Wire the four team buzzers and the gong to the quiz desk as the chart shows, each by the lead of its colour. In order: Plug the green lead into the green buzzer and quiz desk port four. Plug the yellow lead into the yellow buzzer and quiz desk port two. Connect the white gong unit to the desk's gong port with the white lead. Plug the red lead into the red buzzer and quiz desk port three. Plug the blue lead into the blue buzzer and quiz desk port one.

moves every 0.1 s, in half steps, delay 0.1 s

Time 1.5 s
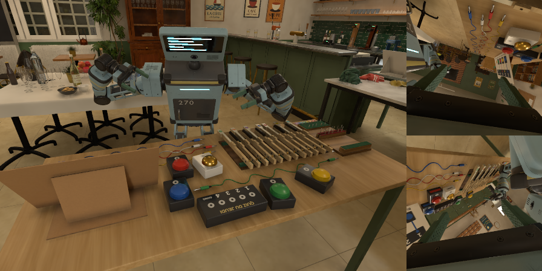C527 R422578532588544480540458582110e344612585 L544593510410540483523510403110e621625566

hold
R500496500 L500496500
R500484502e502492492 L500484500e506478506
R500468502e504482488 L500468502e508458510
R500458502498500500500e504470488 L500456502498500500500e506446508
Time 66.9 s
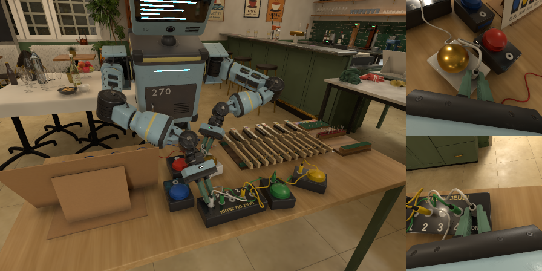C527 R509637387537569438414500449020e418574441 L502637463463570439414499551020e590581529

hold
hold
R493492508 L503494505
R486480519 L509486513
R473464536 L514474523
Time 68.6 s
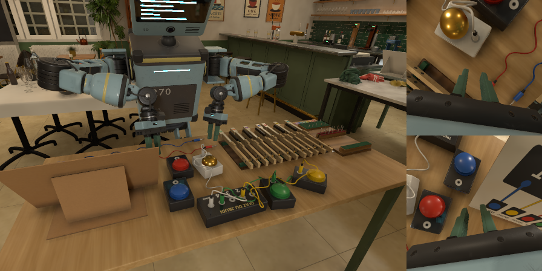C527 R453617427511592463442475422026e374546440 L513630482491596473428512568026e589560520

R375504542513482533500e425492534 L501512523523512473500
R372506537513480533500e423500540 L499512525523512473500
R372510531513480533500e424504544 L496512526523512471500
R369512526513482533500e422506550 L494512525523512471500
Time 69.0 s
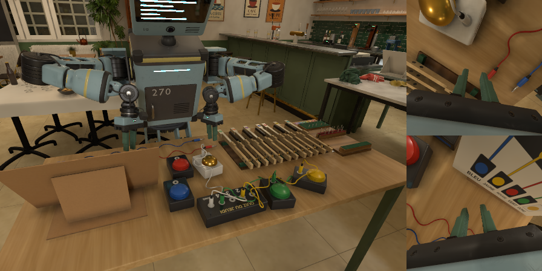C527 R427618436493596472461472413026e356544448 L513633487509599490437514577026e581558508

R370516522515482534500 L493514525523512473500
R371520518515480534500 L493514523523512473500
R371522514514478536500e429544562 L493512523523512473500
R372526510514478536500 L491512522523512473500
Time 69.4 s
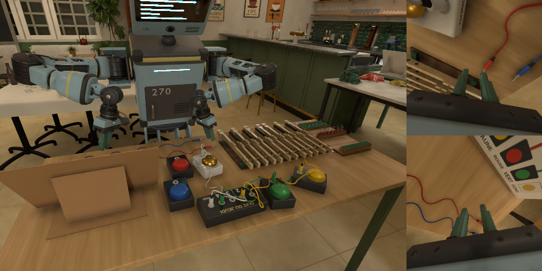C527 R399621441474594479481474405026e340548460 L511636493530595505448512584026e568558495

R372532508514478538500 L490510520523512473500
R375538505515476542500e461542553 L492510519523512473500
R382544502518474545500e474538538 L492510519523512473500
R401546502518474543500e489528517 L495508515520512475500e433510472
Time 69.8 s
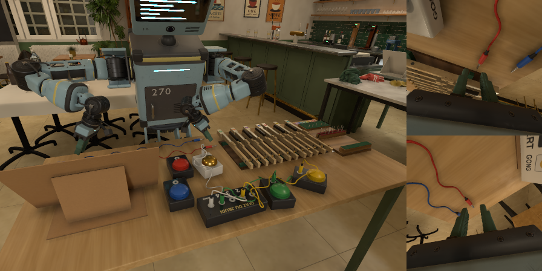C527 R371628443452586483504483402026e328557473 L509638497549586517458507590026e554562486

R429544500516476538500e504522495 L497506510517510478500e437490475
R456542501510482528500 L498506506513506483500e447492482
R477538501505490518500 L499508504510504488500
R492526500503496509500 L499506502
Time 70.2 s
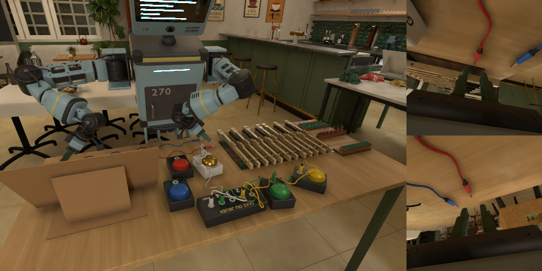C527 R355638443433572483523498403026e327562474 L509640500564573523465501594026e541563481

R498512499 L502504501501502498500
hold
hold
R499502502 L498502499
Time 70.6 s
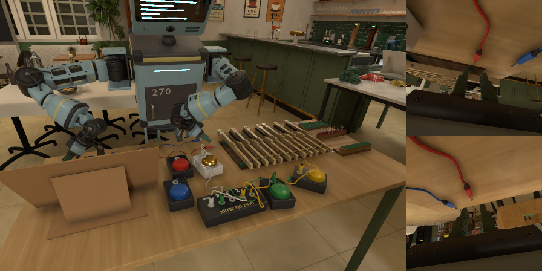C527 R354641443431570482525500403026e329563472 L509641500566571523466500594026e539564481

R503512505 L500512500
R506524508500502500500 L502526501502500501500
R507534506500504500500 L502536501
R505540504e512524487 L500540500
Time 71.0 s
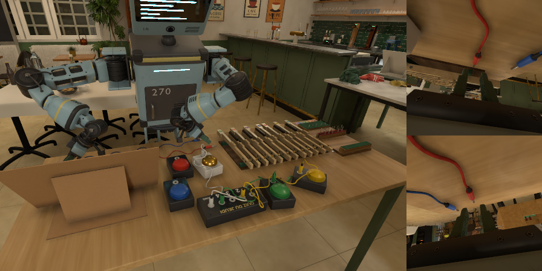C527 R354644444430570483524500403026e330564470 L509644500566571524466500594026e539566481

R501534502e509520492 L500532500500500500500
R499524502 L500522500
R502514499499500498500 L500514500
R501508498 L500510500
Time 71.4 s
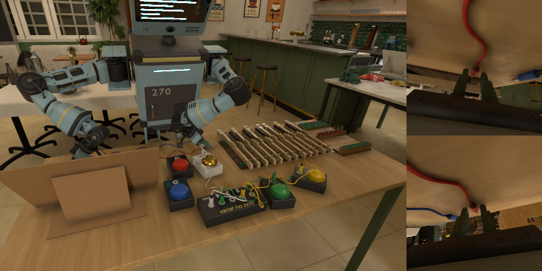C527 R355651445430570484523500403026e332567468 L509651500566571524466499594026e538570481

R500506500
hold
R500506500500500500474 L498502499500500500474
hold
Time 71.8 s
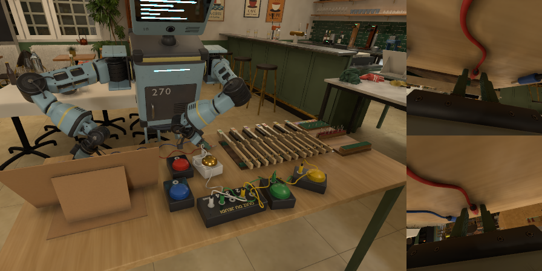C527 R355651445430570483523500403026e333568467 L509652500567571524466500594026e537571481

hold
hold
hold
hold
R502478494 L500476500
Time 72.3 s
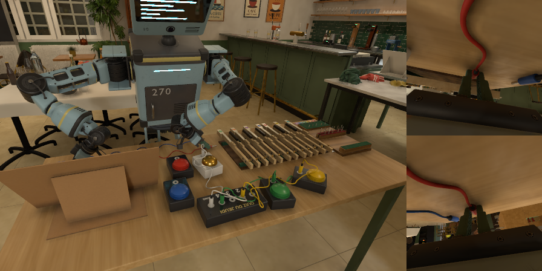C527 R355651445430569484523500403013e333568467 L509652500567571524466500594012e537571481

R505446491 L499444496
R510410488499500502500 L504410487e515430498
R517392484499500502500 L510392482500498500500e513394500
R527388479500502494500 L514388475493494504500e524382511
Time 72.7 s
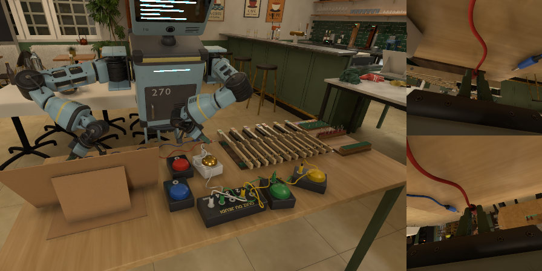C527 R356640444430570483523500403012e330565470 L509641499566571524467500594012e540563480

R534390477499506483500 L516390467485488508500e536378527
R541394475499508477500 L518394461481484513500e546376543
R547398474499508475500 L520396454476484516500
R556404475500508473500 L524402449474482517500
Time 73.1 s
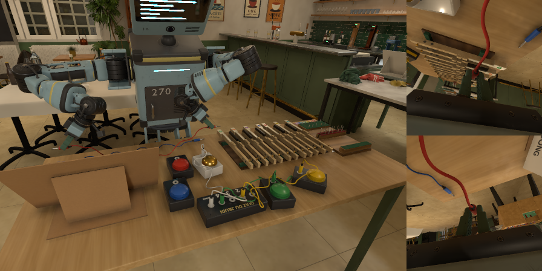C527 R364616439439577485519496402012e327558474 L512616492560577521459506591012e547536486

R564406473498508470500 L526404441474482517500
R573412474498510470500e522460469 L528410433474482517500
R578416477499510468500 L528414427473480519500
R585422480498510466500 L528420421471480519500e540472549
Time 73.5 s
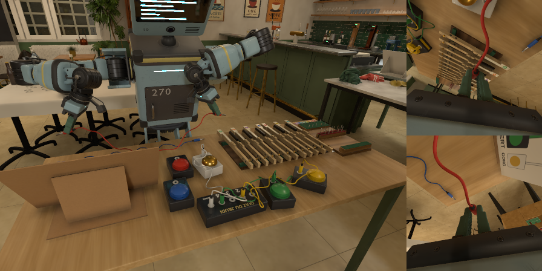C527 R378596433456589487512492401012e331551469 L518595479546588512446517582012e561522500

R594428484498510466500 L528424412469480520500e529476542
R603438489498510464500 L526432406468478522500e522488530
R611446493499510462500 L528442398468476522500e518500518
R617456499497512460500 L526454393467478521500
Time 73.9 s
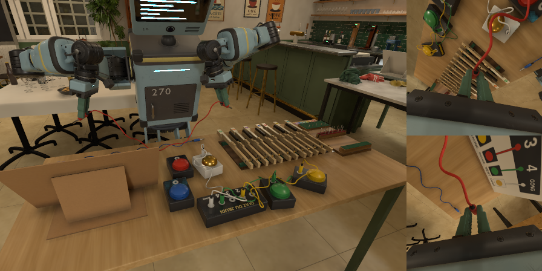C527 R398579430480597488501488401012e339543462 L524578460531595498430524568012e568518509

R622468505497512460500 L522466390464476523500
R627484515498512458500 L517482386462474524500
R629500524497512455500e534494477 L513500387462474524500
R620518532497512455500e524504482 L509520394462476522500
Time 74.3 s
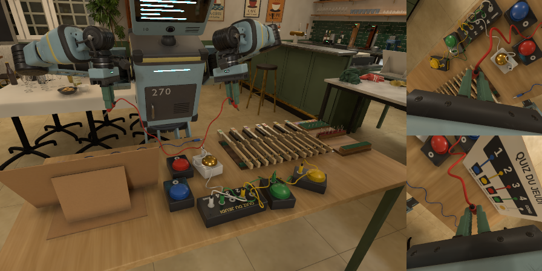C527 R425572431509599487489488401012e348539455 L529569436516596477415525547012e570521508

R616532537497512455500e523516480 L503536399462476524500
R604552542498510458500e521528479 L500554410464476523500
R597564546498510458500 L497568420464476523500
R582578547497510460500 L493586433467476521500
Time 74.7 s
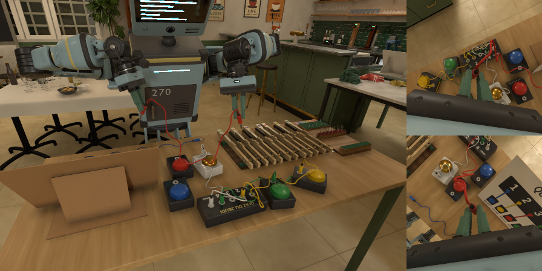C527 R450578438537591482477491403012e354541450 L531575415506589454405518524012e571530504

R570582546497510462500 L491590445467478521500
R555592546498508464500 L491602460469480520500e509562490
R543596544500508466500 L490606470474482517500e503566489
R532592541501506477500 L487602480481490513500e498566487
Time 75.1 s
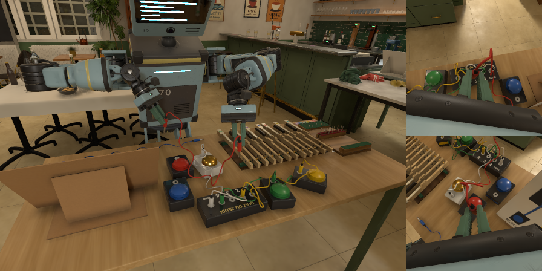C527 R466596447559578477467497406012e358553446 L530594402502576435400506504012e573543501

R523592536500502487500 L486606485489496507500e494568486
R517578528 L488588490e489554486
R510568522 L491574495e489544488
R506552514 L494554498e490532491
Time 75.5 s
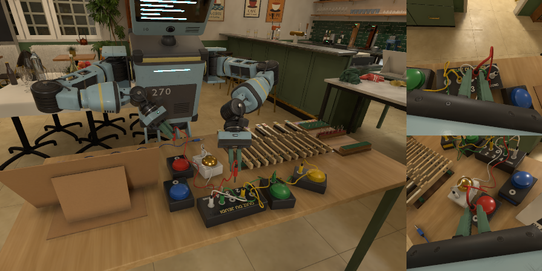C527 R472615454566571475465500406012e363569444 L528615398501570429400500499012e572556498

R503540511 L496544501e492526493
R500522506 L498524499
hold
hold
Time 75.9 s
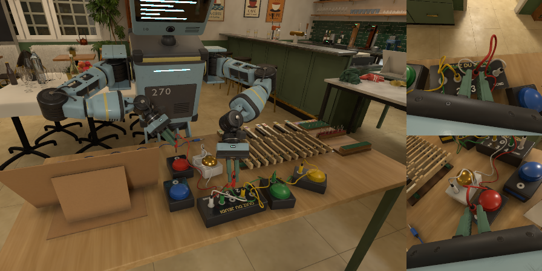C527 R473624457566571475465500406012e365576445 L527624398501570429400500499012e570561497

hold
hold
L499508502
L498514501
L498518501
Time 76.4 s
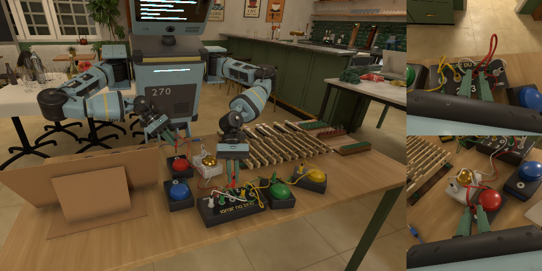C527 R472624457566571475465500406012e364576445 L527625398501570429400500499012e570562497

L498516499
L502512488
L503506476
L502502471
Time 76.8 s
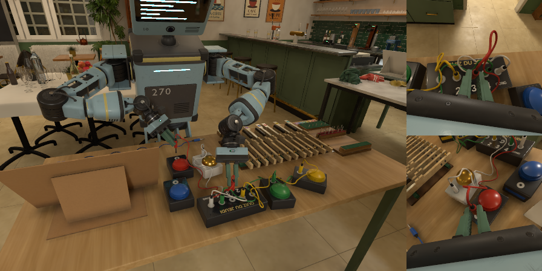C527 R472624457566571475465500406012e364576445 L527628397501570429400500499012e569564496

L503502470
L503500470
L503500470e478496483
L503500470
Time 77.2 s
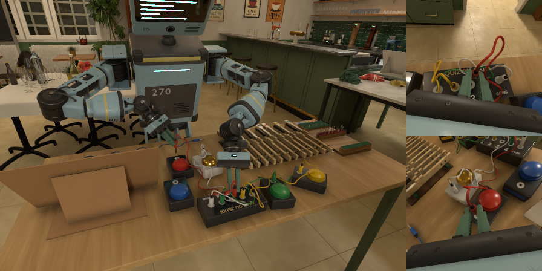C527 R472624457566571475465500406012e364576445 L528629390501570429400500499012e565565493

L504498472
L503498484
L502498494
L500496506
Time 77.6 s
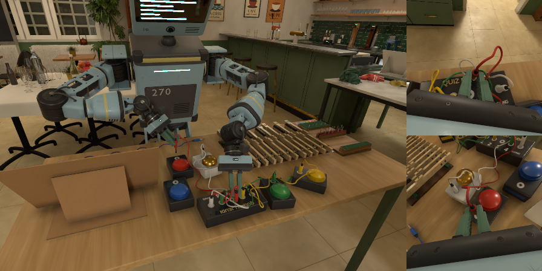C527 R472624457566571475465500406012e364576445 L528629385501570429400500499012e561565490

L497490516
L496490528
L495492536500498500500
L495496538
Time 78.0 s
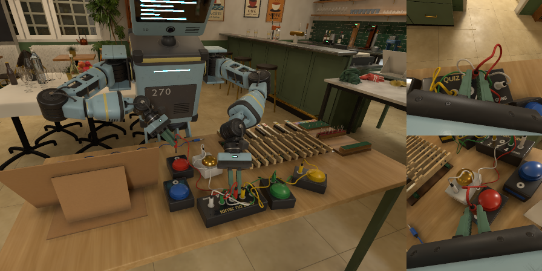C527 R472624457566571475465500406012e364576445 L528627388501570429400500499012e564564492

L497498532
L499500518
hold
hold
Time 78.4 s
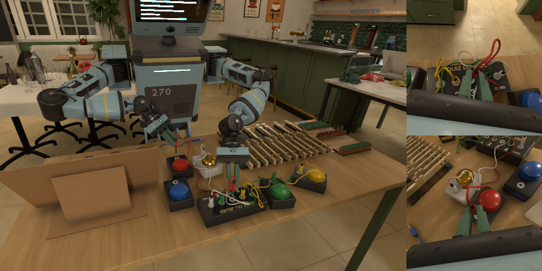C527 R472624457566571475465500406012e364576445 L527626395501570429400500498012e568564495

hold
hold
R502510501501500498500 L499506502
R502518499503500497500 L499510502501500502500
R502522501 L500512500e498500499
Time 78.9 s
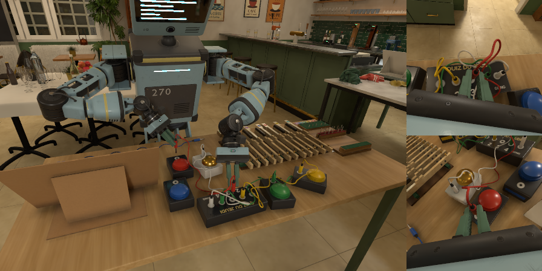C527 R473625457566570475465500406012e364577445 L527627395501570429400500498012e568564495

R502522501 L500510500
R502520501 L500510500
R500518500 L500510500
R500514500 L500506500
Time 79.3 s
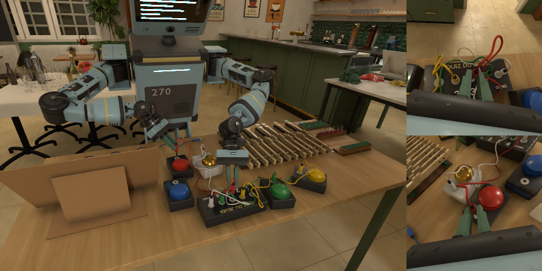C527 R473630457567570476465501406012e364580446 L527629395500571429400499498012e567565495

R500514500 L498506501
L498506501
hold
L499502502
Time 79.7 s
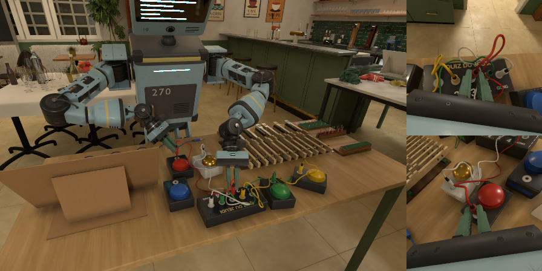C527 R473632457567570476465501406012e364582447 L527630395501570429400499498012e567565495

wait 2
R499504502 L499506502
R499510502 L499510502
R500512500 L499512502
R500512500 L499510502
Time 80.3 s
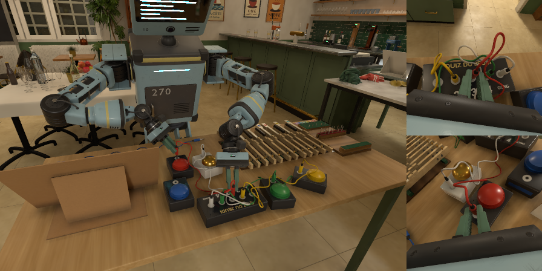C527 R473633457567570475465501406012e364583447 L527632395500570429400499498012e567566495

R499514502 L499514502
R499516502 L499518502
R500516500 L499520502
R500514500 L499518502
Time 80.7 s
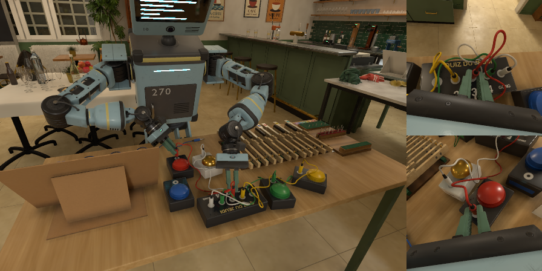C527 R473635457567570475465501406012e364584448 L527633395500570428400499498012e567568495

R500518500 L499520502
R502522501 L499526502
R502524501 L499530502
R500524500 L499536502
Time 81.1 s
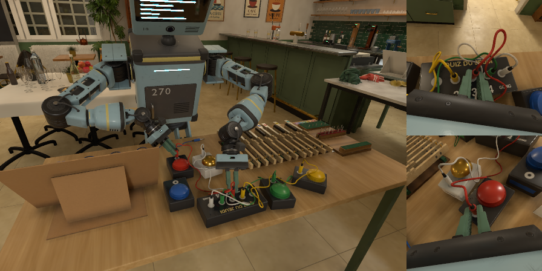C527 R473637457568569475465500406012e364585448 L527634395501569428400499498012e567568495

R500522500 L499536502
R500520500 L499530502
R500522500 L499524502
hold
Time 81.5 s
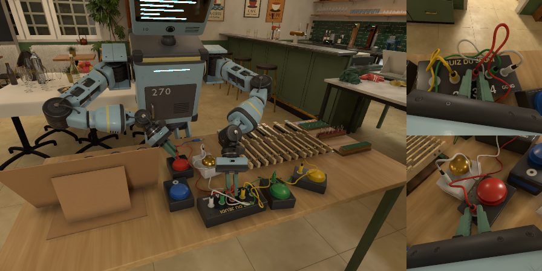C527 R473639457568569475465500406012e364587449 L527637395501569428400499498012e566571495

R500520500 L499520502
R500514500 L499516502
R500510500 L499510502
R500504500 L499506502e497490497
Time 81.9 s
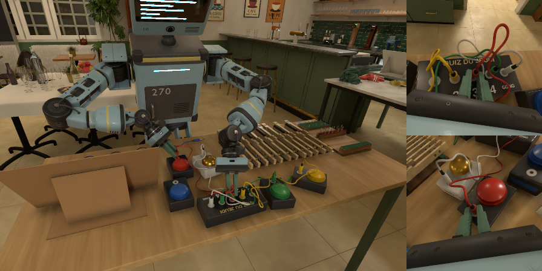C527 R473639457568569475465500406012e363587449 L527637395501569428400499498012e566571495

R500500500 L499502504
R500498500 L499500504
hold
hold
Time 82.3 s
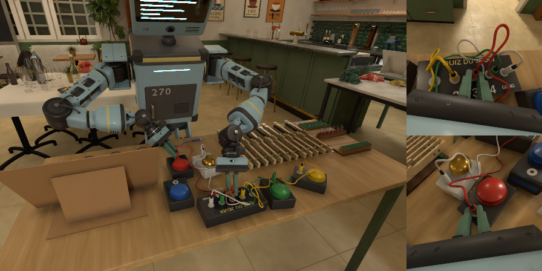C527 R473639457567570476465501406012e364586448 L527637395500570428400499498012e566569495

L499500502500500500500
hold
hold
hold
L500500500500500500500
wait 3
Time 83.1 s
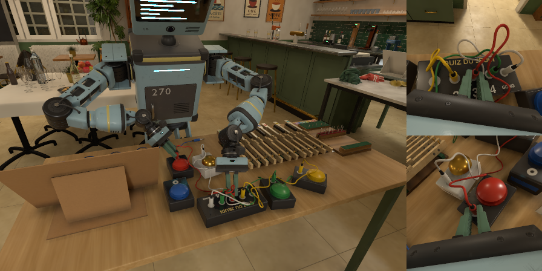C527 R473639457567570476465501406012e364586448 L527637395500570428400499498012e566570495

R499498502500500500514 L500500500500500500514
hold
hold
hold
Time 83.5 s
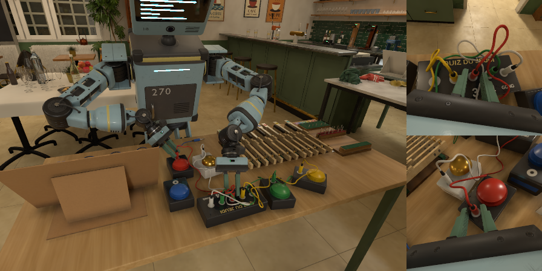C527 R473638457567570476465501406026e364586448 L527637395500570428400499498026e566569495

R498502499 L499500502
R489494501 L500490513502500501500
R476484503 L501478525
R456480499499498510500 L501460546
R440482492499492523500 L503448568502502499500
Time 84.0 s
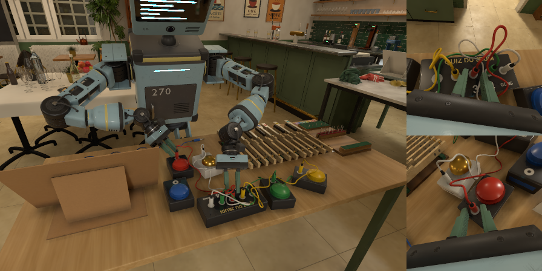C527 R469636457566571476465501406026e359582449 L527633399500570429400499498026e571567498

R425488484499486537500 L505444587513510491500e547440539
R413496476498482548500 L507446602526518483500e537420536
R402504471499482552500 L506450612536524477500e529416536
R393508466501482552500 L504458620541526475500e519422533
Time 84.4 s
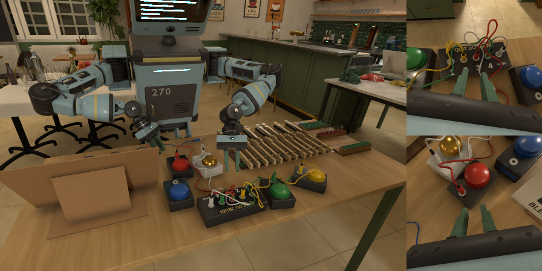C527 R455633454550585480474493404026e354570449 L528622415501576435400505505026e578556505

R386510464500482554500 L498466627541526475500e512434529
R381510465499482552500 L492472625541526475500e508446523
R378512468500482550500 L487484628541528475500e497456511
R378512470500484550500 L479488625541526475500e489456501
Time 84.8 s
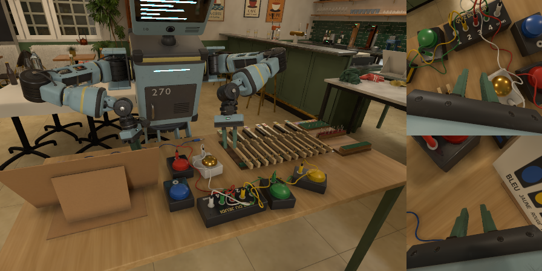C527 R431635447517597485491486401026e348560452 L528615442506591458406519528026e582542512

R376512475500484548500 L471496625539526474500e477464485
R375510479498484548500 L465506623539526474500e467474469
R373508485498484548500 L458512619538524476500e455480455
R376506490498484548500 L452518613537524475500e439486438
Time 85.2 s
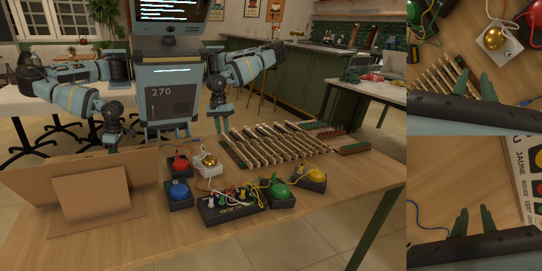C527 R404637442485598485508486401026e341557458 L522614469519597482418525551026e578534510

R374506496498484548500e469518535 L446526611537524475500e420500426
R376504503498484548500 L444532604537524475500e408516418
R378502511500484548500 L441536599537524475500e390534415
R378502518500484550500e465522548 L438544594537524475500e371550416
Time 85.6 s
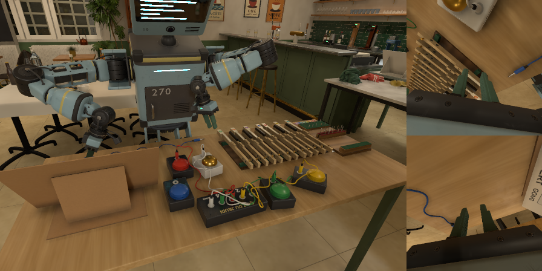C527 R378638442455587481524491403026e333560466 L511619492534594502434523571026e562534495

R383502528499488539500e454524570 L441550585539526474500
R390504538499492525500e445512592 L446554578542528473500
R407508547498496512500 L456554562538524476500
R429506548498498506500 L470546543531520480500
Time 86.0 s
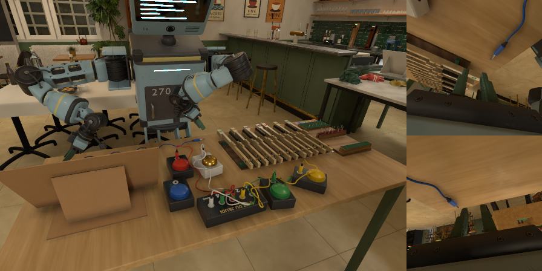C527 R352639448435572476534500406026e323563481 L498630512555582519453511588026e533548479

R454506543 L484540525521514485500
R473508536 L494536513512508493500
R485506523 L499524504505504497500
R495502509
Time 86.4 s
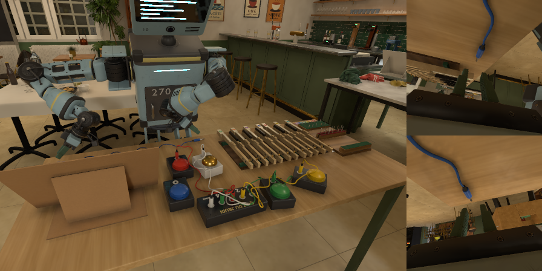C527 R341641457433570475535500406026e317562496 L494639518566571525464500593026e519561477

hold
hold
R500512500 L496514501e508520500
R498526499500498500500 L493528502502496501500e513546504
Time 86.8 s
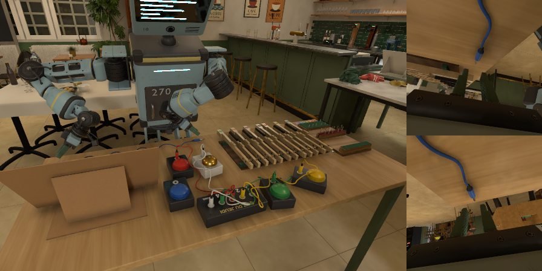C527 R340641459433570475535500406026e317561497 L494641519566570525465500593026e518562477

R498536499 L496538501e509548505
R501538498 L498540499499498502500
R502532501 L498536501
R500522500 L499524502
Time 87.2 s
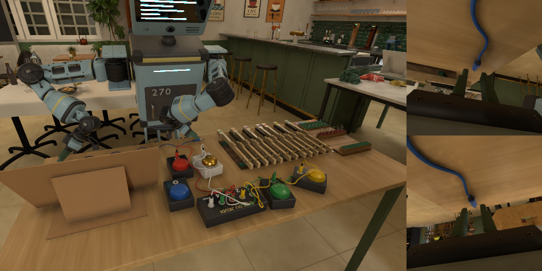C527 R340648458433570475536500407026e318563492 L493648519565571527462499593026e520571478

R500514500 L500514500
R500508500 L500508500e507518504
L500504500
hold
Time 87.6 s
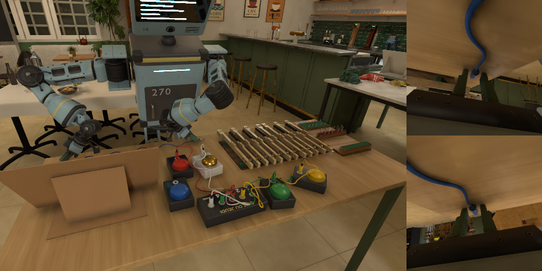C527 R340651458433570475536500407027e320564489 L493652519565571527462499593026e520575479

hold
R500502500501500498474 L500502500500500500474
hold
hold
